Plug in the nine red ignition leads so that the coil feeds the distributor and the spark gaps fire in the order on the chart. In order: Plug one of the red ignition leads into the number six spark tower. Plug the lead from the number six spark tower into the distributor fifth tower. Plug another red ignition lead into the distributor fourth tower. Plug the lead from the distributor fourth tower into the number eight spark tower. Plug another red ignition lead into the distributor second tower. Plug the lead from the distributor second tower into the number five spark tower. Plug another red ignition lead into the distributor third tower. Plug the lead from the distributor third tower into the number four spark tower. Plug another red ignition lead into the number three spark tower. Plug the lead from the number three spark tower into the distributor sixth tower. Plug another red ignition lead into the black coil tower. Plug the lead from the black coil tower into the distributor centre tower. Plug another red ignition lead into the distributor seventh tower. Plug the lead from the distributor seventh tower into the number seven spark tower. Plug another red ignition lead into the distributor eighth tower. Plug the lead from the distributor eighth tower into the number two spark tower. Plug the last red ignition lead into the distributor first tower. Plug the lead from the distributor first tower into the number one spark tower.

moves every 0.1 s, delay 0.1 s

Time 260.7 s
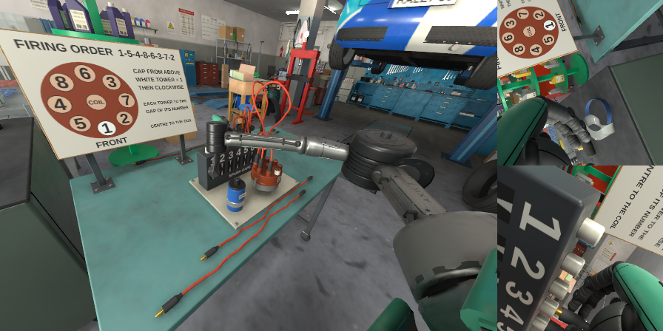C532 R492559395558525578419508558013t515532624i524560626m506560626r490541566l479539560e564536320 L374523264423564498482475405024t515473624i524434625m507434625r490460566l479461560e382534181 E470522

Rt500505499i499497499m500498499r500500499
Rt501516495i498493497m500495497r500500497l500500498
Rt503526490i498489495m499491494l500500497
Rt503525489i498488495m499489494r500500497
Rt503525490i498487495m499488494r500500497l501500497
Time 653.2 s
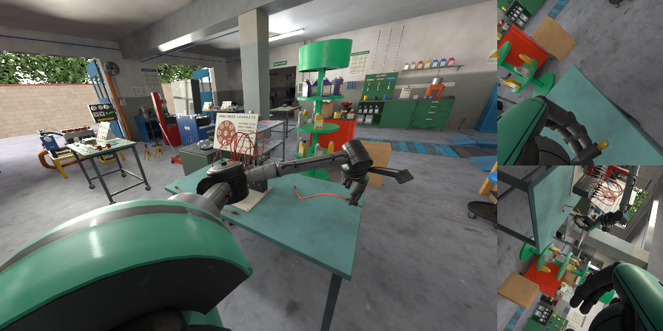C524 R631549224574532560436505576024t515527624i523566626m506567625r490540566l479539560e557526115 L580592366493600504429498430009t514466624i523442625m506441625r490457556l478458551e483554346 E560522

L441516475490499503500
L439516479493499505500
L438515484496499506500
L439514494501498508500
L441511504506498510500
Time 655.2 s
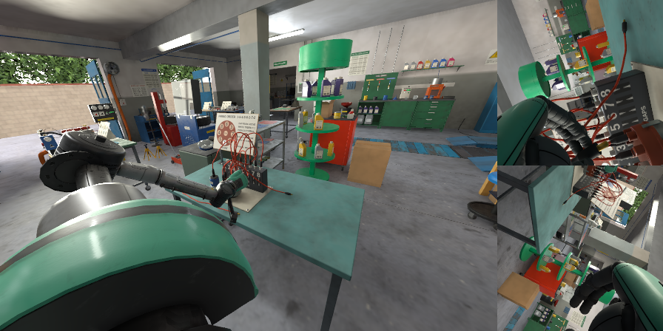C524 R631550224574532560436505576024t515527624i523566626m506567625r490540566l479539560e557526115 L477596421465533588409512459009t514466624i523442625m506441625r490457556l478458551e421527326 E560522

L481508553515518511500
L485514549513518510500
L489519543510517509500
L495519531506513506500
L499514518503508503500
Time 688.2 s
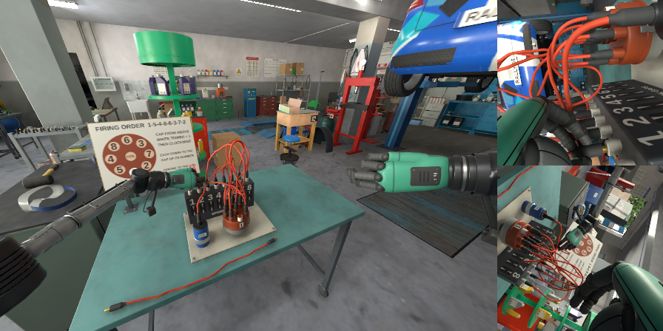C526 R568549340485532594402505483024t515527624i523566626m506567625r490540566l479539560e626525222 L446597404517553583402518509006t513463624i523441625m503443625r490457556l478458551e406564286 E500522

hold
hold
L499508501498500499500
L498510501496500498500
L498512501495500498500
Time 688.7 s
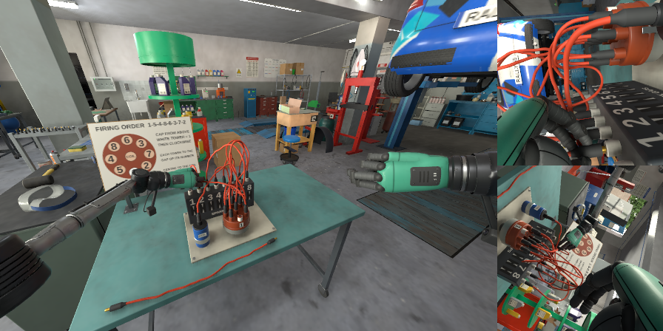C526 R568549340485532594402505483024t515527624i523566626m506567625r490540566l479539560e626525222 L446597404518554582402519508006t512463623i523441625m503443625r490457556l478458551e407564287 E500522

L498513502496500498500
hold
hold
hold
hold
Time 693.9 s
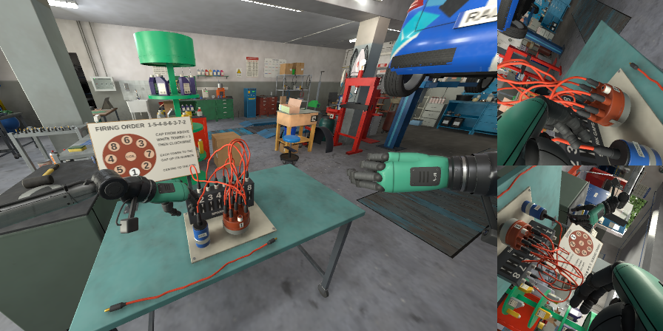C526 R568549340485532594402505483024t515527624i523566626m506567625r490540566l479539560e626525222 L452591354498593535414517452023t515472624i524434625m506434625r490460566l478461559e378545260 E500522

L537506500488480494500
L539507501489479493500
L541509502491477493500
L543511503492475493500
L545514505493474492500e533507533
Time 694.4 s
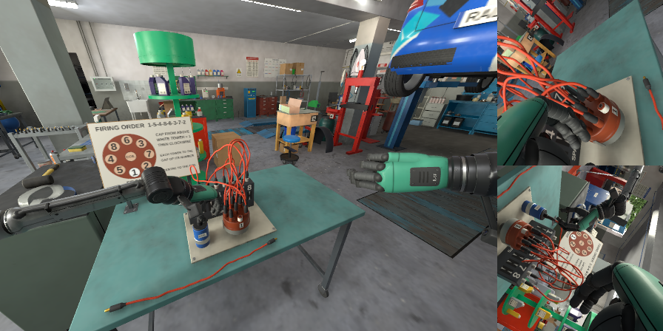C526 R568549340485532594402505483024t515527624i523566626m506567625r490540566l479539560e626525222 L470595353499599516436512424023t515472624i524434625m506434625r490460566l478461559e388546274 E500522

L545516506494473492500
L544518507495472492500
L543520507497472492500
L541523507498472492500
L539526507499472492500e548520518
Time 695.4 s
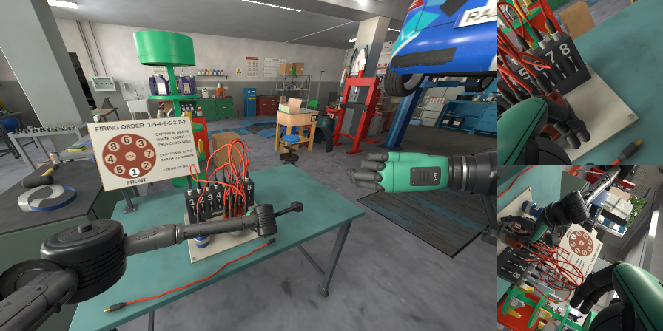C526 R568549340485532594402505483024t515527624i523566626m506567625r490540566l479539560e626525222 L513620360517598514533508406023t515472624i524434625m506434625r490460566l478461559e434564296 E500522

L510530502503486498500e530516494
L503517501502493499500
L500506500
hold
hold
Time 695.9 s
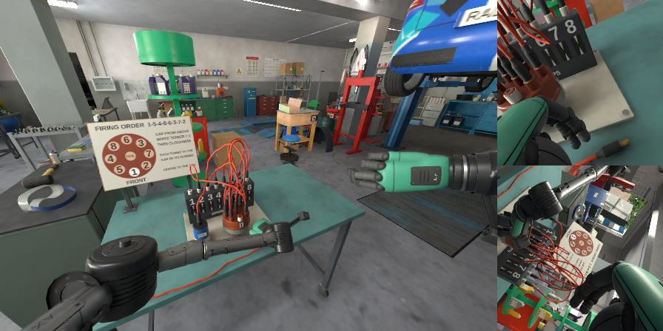C526 R568548340485532594402505483024t515527624i523566626m506567625r490540566l479539560e626525221 L519632361517596522554510416023t515472624i524434625m506434625r490460566l478461559e448571294 E500522

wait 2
L500501500
L500501501
hold
L500500500
hold
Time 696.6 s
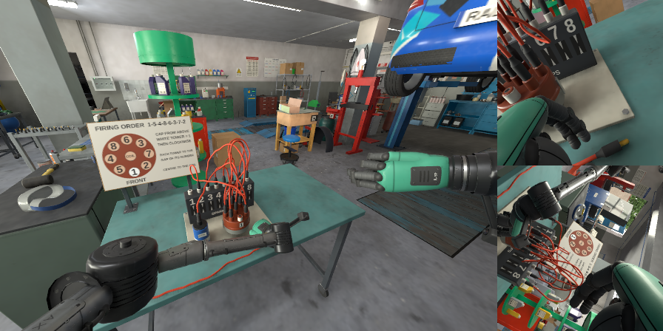C526 R568549340485532594402505483024t515527624i523566626m506567625r490540566l479539560e626525221 L519633361517596522554510416023t515472624i524434625m506434625r490460566l478461559e448572294 E500522

hold
L505507510500501500500
L510513519
L510514515499501500500
L507511507500501500500
L503510502
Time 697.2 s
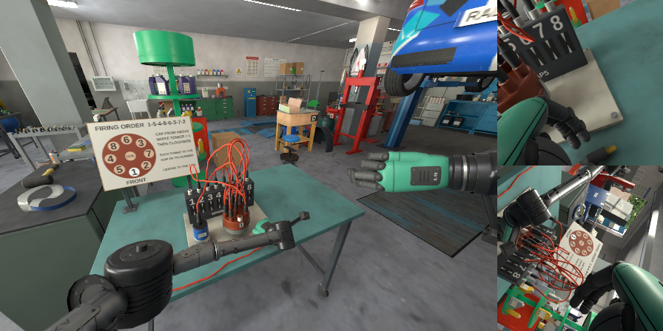C526 R568549340485532594402505483024t515527624i523566626m506567625r490540566l479539560e625525221 L522638367517596521553509416023t515472624i524434625m506434625r490460566l478461559e455572292 E500522

L501509500
L500508500
L500506500
hold
hold
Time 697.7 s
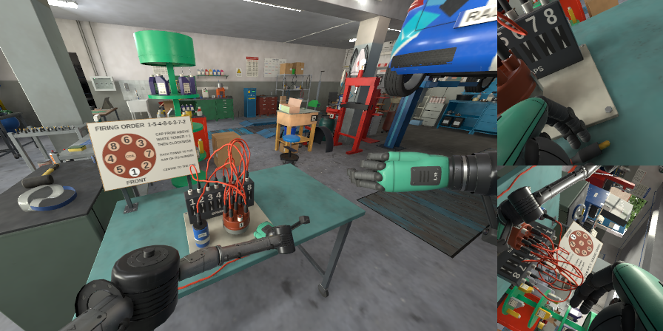C526 R568549340485532594402505483024t515527624i523566626m506567625r490540566l479539560e626525222 L523642367517596522552510415023t515472624i524434625m506434625r490460566l478461559e458574291 E500522

Lt500496500i500505500m500505500
hold
Lt500496500i500505500m500505500
Lt500496500i500505500m500505500
Lt500496500i500505500m500505500
Lt499496500i500505500m500503500
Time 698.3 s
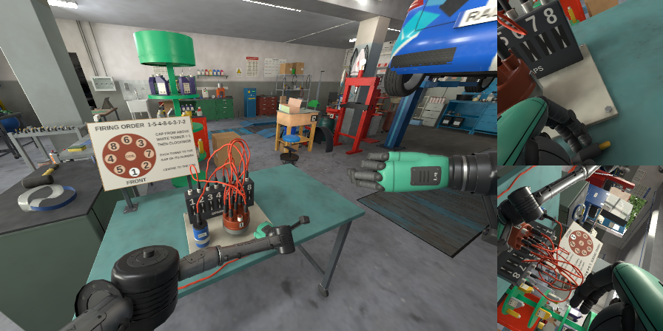C526 R568549340485532594402505483024t515527624i523566626m506567625r490540566l479539560e626525222 L523642367517596522552510415014t516468624i524439625m506439626r490460566l478461559e458574291 E500522

Lt500495498i499502499m500503498
L500502500t501485495i498506497m500507496r500500498l501500498
Lt502477490i498510495m499511494r500500497
Lt502476490i498512495m499511494l501499497
Lm499512495r500500497
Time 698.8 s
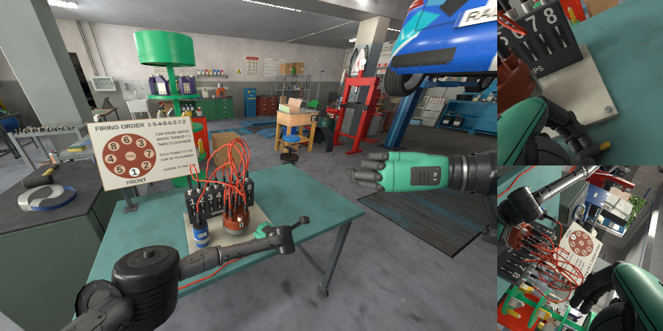C526 R568549340485532594402505483024t515527624i523566626m506567625r490540566l479539560e626525222 L523642367517596522552510415009t516466624i523441625m506441625r490460564l479461558e458574291 E500522

L500502500m499512494r500500497l500500498
Lr500500497l500500498
Lr500500497l500500498
hold
Lr500499497l500499498
hold
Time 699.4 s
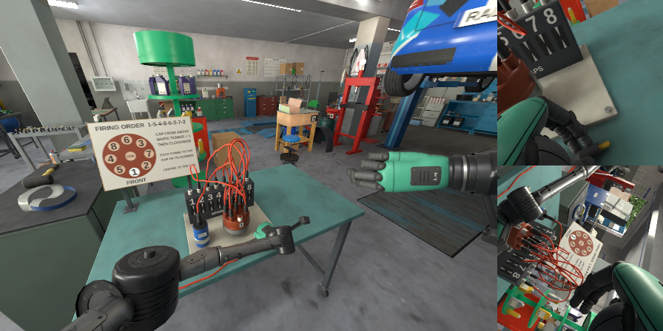C526 R568548340485532594402505483024t515527624i523566626m506567625r490540566l479539560e626525222 L523642367517596522552510415008t515465623i523442625m505441625r490460560l479460554e458574291 E500522

hold
L500498500r499499499l500499498
L500495500
L500490501499500501500t501481493i498510496m500511495r499499499
L500484501498501503500t501485495i499508497m501509496r500499499
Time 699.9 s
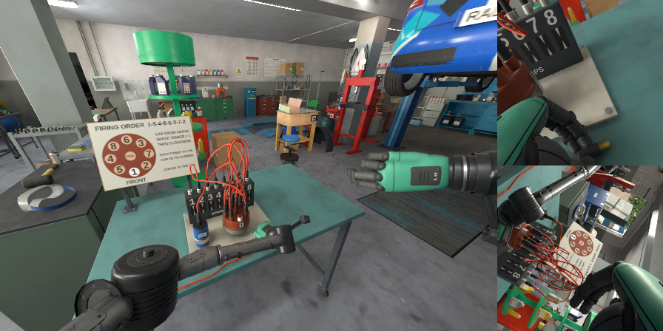C526 R568549340485532594402505482024t515527624i523566626m506567625r490540566l479539560e626525221 L523641367517596522552510415008t516465623i523442625m505441625r490458557l478458551e458574291 E500522

L499471501497503506500
L498461500495505509500r500499499
L495459500493508512500t501483494
L493465500492512515500t501480493i498509497m499511495e499476509
L493472500492514517500t501482494i498508498m499510496
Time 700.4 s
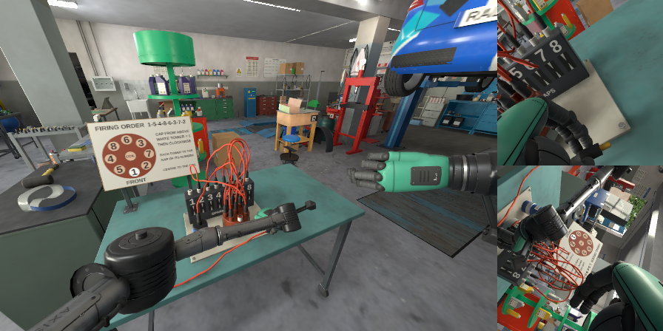C526 R568548340485532594402505482024t515527624i523566626m506567625r490540566l479539560e626525222 L521626367506599514545510411009t515466624i524442625m507441625r490457556l478458550e457567294 E500522

L494477499493514518500t501484495i499507498m499509496
L494480498494513518500
L494481498495513517500
L494484497495514517500
L494486497495514518500
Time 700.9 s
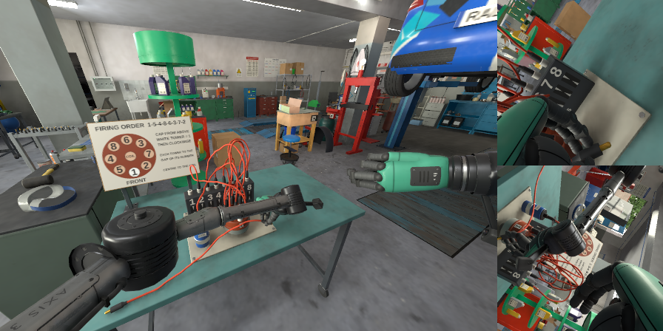C526 R568549340485532594402505483024t515527624i523566626m506567625r490540566l479539560e625525222 L516613366474596505515509402009t515466624i524442625m506441626r490457556l478458550e458558297 E500522

L494486497497514518500
L494487497498514518500e499496501
L494488497499515517500
L494491496500516517500e493499502
L493490497502516516500e487502501
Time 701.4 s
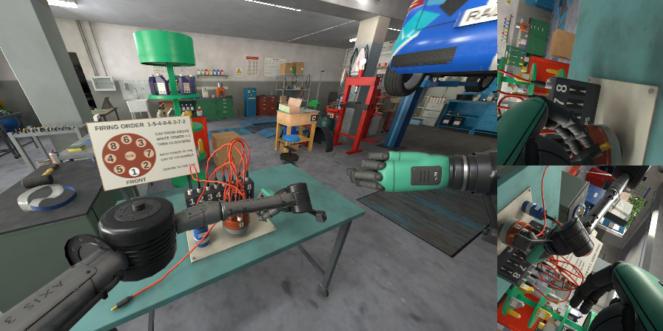C526 R568548340485532594402505482024t515527624i523566626m506567625r490540566l479539560e625525221 L512606365446583512485505401009t515466624i524442625m506441626r490457556l478458550e458554298 E500522

L492491497503517515500
L492492497504517514500
L491493497504518514500
L491493498505518513500
L490494498506518511500
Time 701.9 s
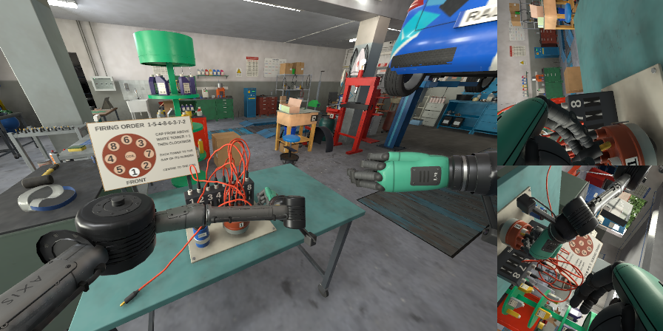C526 R568549340485532594402505482024t515527624i523566626m506567625r490540566l479539560e626525222 L508602364434567534457504410009t515466624i524442625m506441626r490457556l478458550e449552299 E500522

L490494498507519510500
L490495499507519510500e472487500
L489496500507519510500e473486499
L488496500507519509500e471488497
L487497501508519509500e470490495
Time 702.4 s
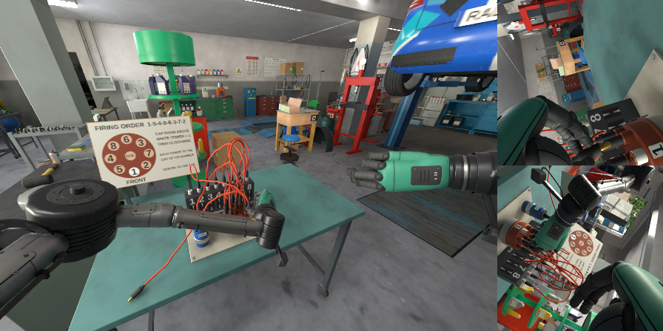C526 R568548340485532594402505482024t515527624i523566626m506567625r490540566l479539560e626525221 L503598365440548564428503431009t516465624i524442625m506441626r490457556l478458550e435546299 E500522

L486499503509519509500t501483494i498508497m499510495e472492494
L483507507509517508500e473497493
L480514512508513506500t501484494i498507497
L484517513506508504500t501482493i498509497m500510495
L490515510t501484494i499507497m500509496
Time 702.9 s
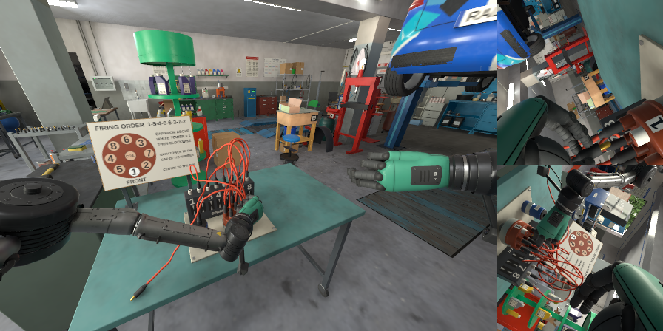C526 R568548340485532594402505482024t515527624i523566626m506567625r490540566l479539560e626525222 L495600370459527587409500458009t516465624i523442625m506442625r490457556l478458550e421544296 E500522

L496508505502501501500
hold
L500500500500500500500
hold
hold
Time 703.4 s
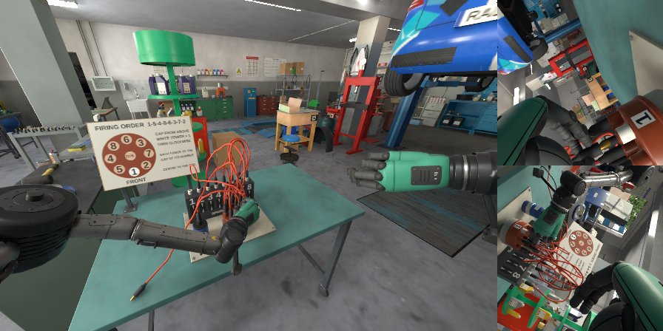C526 R568548340485532594402505483024t515527624i523566626m506567625r490540566l479539560e625525221 L493603372461525589409500460009t516465624i524442625m506442625r490457556l478458550e419547296 E500522

hold
L501502498497500500500
L502504497494500501500
L501504497495500501500
L500503499
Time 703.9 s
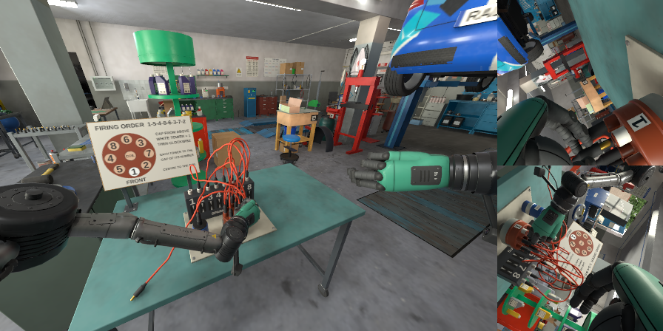C526 R568548340485532594402505483024t515527624i523566626m506567625r490540566l479539560e626525221 L493605371461529587409497460009t516465624i524442625m506442625r490457556l478458550e420546296 E500522

L500504499t499484495
L500504500
L500504500
L500504500
hold
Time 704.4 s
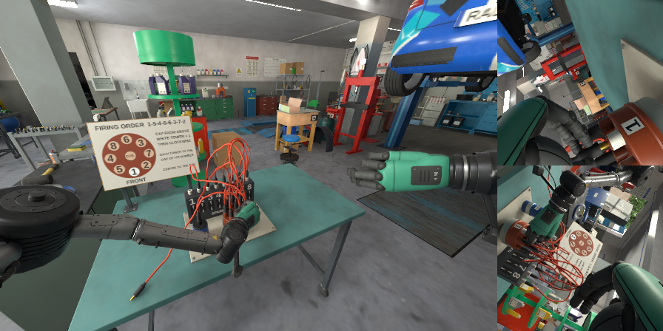C526 R568548340485532594402505483024t515527624i523566626m506567625r490540566l479539560e626525221 L493607371461530587409497460009t516465624i524442625m506441625r490457556l478458550e420547296 E500522

hold
Lt501482493i498508498m499510495
Lt501479492i498509497m499512494
Lt501477490i498510496m500513493
L499501500
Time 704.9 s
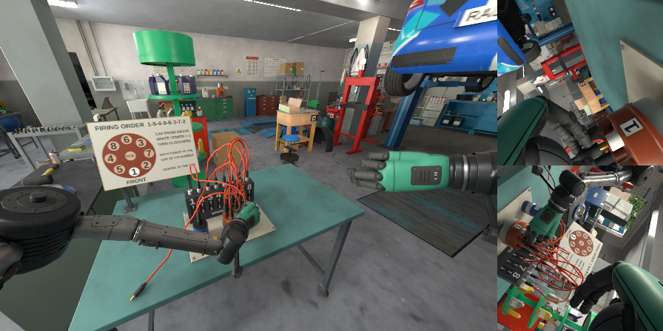C526 R568548340485532594402505483024t515527624i523566626m506567625r490540566l479539560e626525222 L494607371461530587409497460008t515465624i523442625m505441625r490457556l478458550e420548296 E500522

hold
hold
L499503500499500499500
L499505501499500498500t502471487i498513495m498515492
L498507501498500496500t503470486m497516491
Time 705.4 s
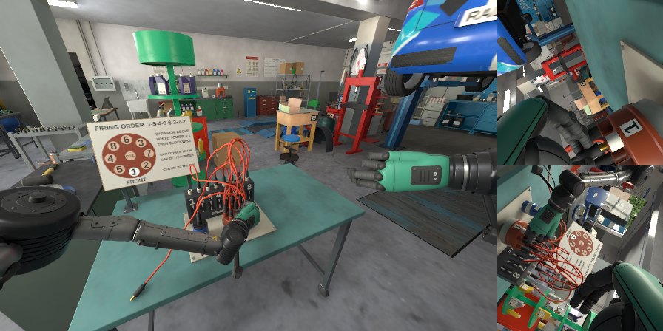C526 R568548340485532594402505483024t515527624i523566626m506567625r490540566l479539560e625525222 L494607371461530587408498460008t515465624i524443624m508442625r490457556l478458550e420548296 E500522

L497508501498500495500i497513495e498503499
L498506500
L499505501499500499500
L499504501
hold
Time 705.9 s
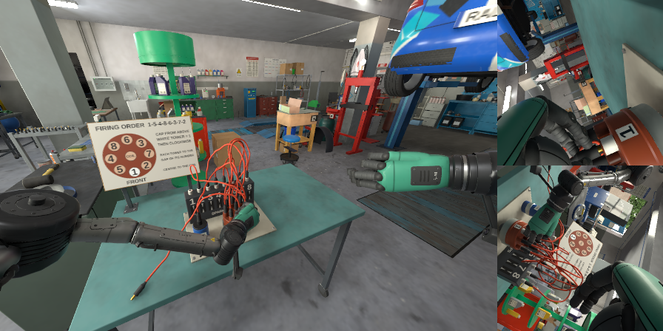C526 R568548340485532594402505483024t515527624i523566626m506567625r490540566l479539560e626525222 L493609371463534586408502460007t513465623i523444624m502442625r490457556l478458550e419549296 E500522

hold
hold
L498506502499500498500
L498508502498500496500
L498509501497500496500t507470486m503517491
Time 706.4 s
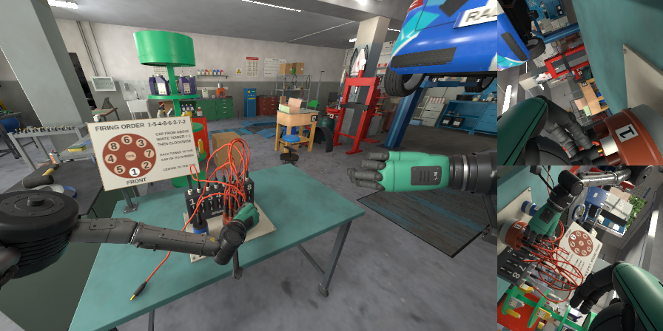C526 R568548340485532594402505483024t515527624i523566626m506567625r490540566l479539560e625525222 L493609371464535586408503460007t512465623i522444624m502442625r490457556l478458550e419549296 E500522

L497510502497500497500
L498510502498500498500
L498509502
Lm505518490
hold
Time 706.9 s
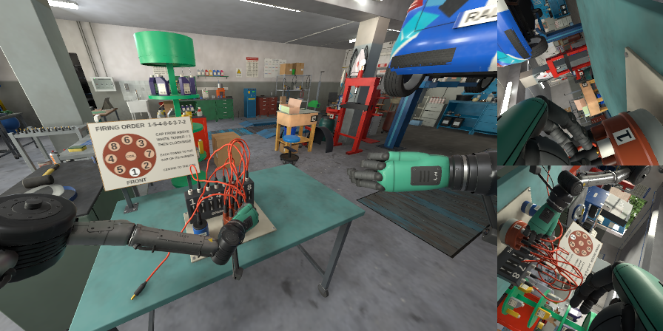C526 R568548340485532594402505483024t515527624i523566626m506567625r490540566l479539560e626525222 L493611371465538586409506460006t511464623i522444624m500442625r490457556l478458550e418550295 E500522

hold
Lm496516492
L497505501499499501500
L498503501500499504500t510470486
L499500501502500507500m497518491
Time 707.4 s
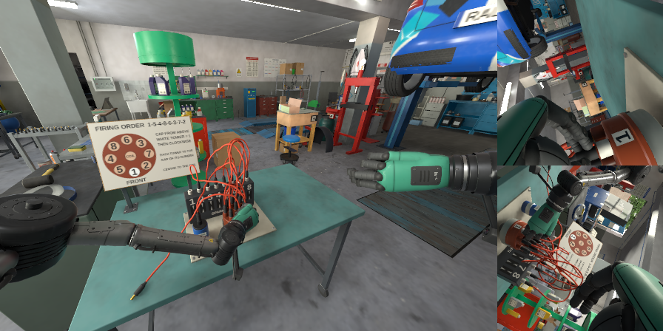C526 R568548340485532594402505483024t515527624i523566626m506567625r490540566l479539560e625525222 L493611371464537586409505460007t511464623i523444624m508441625r490457556l478458550e418550295 E500522

L500498501503500509500
L500497501503500508500
hold
hold
Lt508469485
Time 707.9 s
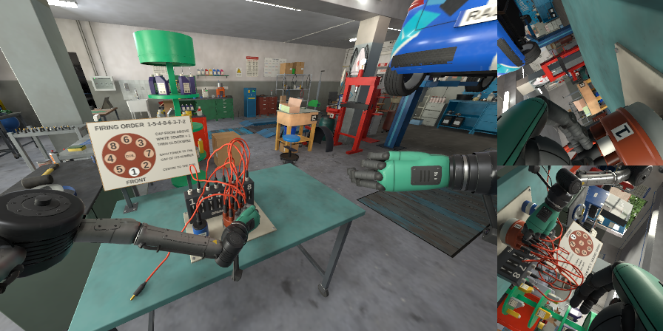C526 R568548340485532594402505483024t515527624i523566626m506567625r490540566l479539560e625525221 L493610370461530587408497460007t514465624i523444624m510442625r490457556l478458550e420549296 E500522

Lt507473489i498510496m495516492
Lt503488496i499504498m498506497
Lt500501500i500499500m501500500
Lt500501500m501499500
Lt500502500i500499500m501499500
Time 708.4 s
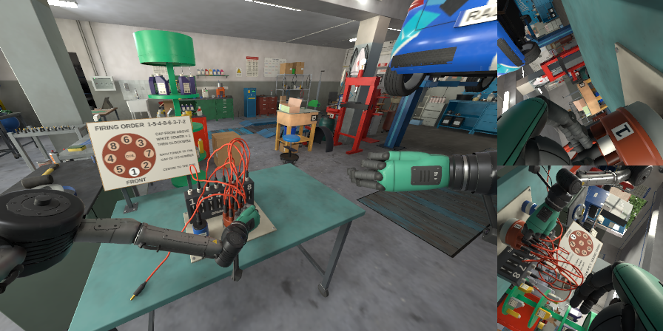C526 R568548340485532594402505483024t515527624i523566626m506567625r490540566l479539560e625525221 L493610370461530587408497460009t515466624i523443625m510441625r490457556l478458550e420549296 E500522

Lt500502500i500498500m500498500
Lt500504500i500496500m500496499r500500501
Lt500504500i500494500m500496499r500503503l500501501
Li500494500m498497500r500502506l501502505
Li500497501m497499501r500501504l501503505
L501500498r500500503l501501506
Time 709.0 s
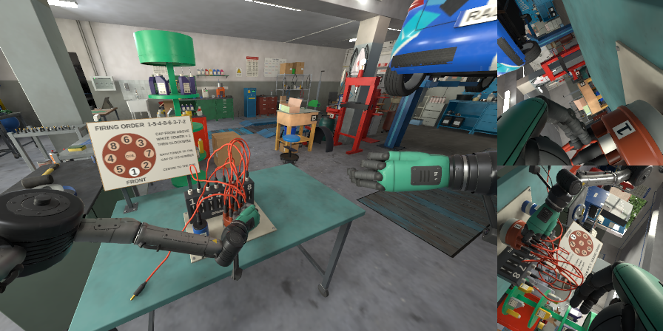C526 R568548340485532594402505483024t515527624i523566626m506567625r490540566l479539560e626525221 L493610371461530587408497460020t515471624i523437625m510435625r490460559l478459552e420549296 E500522

L505496490499502499500m498500500r500500502
L508491480498506498500t500500501r500500502l500500503e490491497
L500488470495513495500m499500500r500500502e471484489
L487488462492519493500t500501500i500499500m499499500r500500502l500500502e451481477
L472490462489521492500r500500502
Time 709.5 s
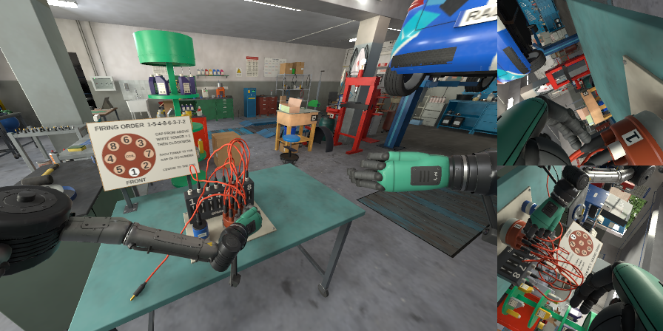C526 R568549340485532594402505482024t515527624i523566626m506567625r490540566l479539560e625525221 L495607363471534589405499469022t515472625i523435626m507435625r490460563l479461558e414546294 E500522

L461494467487520492500m500499500r500500502
L455497473486519493500i500499500
L453500476486517495500
L451502479487516496500
L450504482487515497500
